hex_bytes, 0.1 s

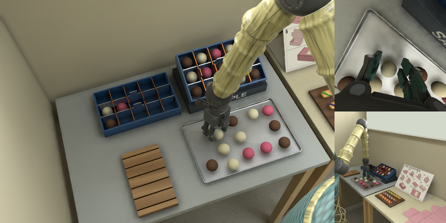R 108 1204 686, 0 100 0, 78 0 62, 52. Base. Camera 2100, -5 84 54, 100 6 0

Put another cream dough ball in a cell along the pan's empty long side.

800802809800800800882800800800
